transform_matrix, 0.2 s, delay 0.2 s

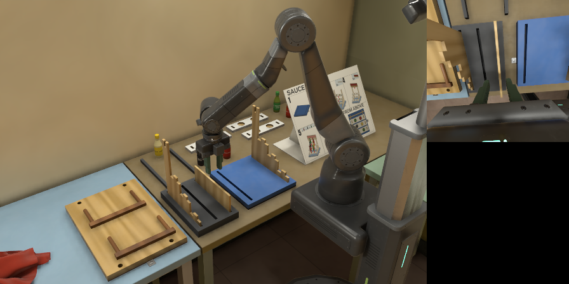R 354 320 988, 0 0 -100, 0 -100 0, 36. Base. Camera -660 986 1844, 71 -47 -53, -56 -83 -3
matrix: 1.000 0.001 0.002 0.354 0.001 -1.000 -0.002 0.320 0.002 0.002 -1.000 0.988; gripper: 0.036
base: 0.000 0.000 0.000

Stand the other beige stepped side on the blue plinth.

matrix: 1.000 0.000 -0.001 0.364 0.000 -1.000 0.003 0.414 -0.001 -0.003 -1.000 0.970
